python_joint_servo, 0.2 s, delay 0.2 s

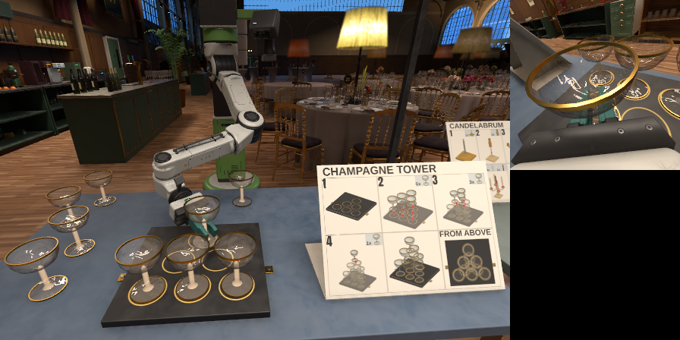R joints -26 59 93 79 10 -94 81, 977 -15 85, 72 61 -33, 65 -76 -1, 16. Torso joints 413. Base. Camera 1528 78 487, -92 5 -38, 6 100 -1
arm.servo_j([-0.451, 1.037, 1.617, 1.383, 0.166, -1.634, 1.411])
arm.gripper.move(0.016)
torso.move(0.413)
base.move(0.000, 0.000, 0.000)

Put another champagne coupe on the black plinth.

arm.servo_j([-0.439, 1.040, 1.584, 1.242, 0.165, -1.497, 1.415])
arm.gripper.move(0.000)
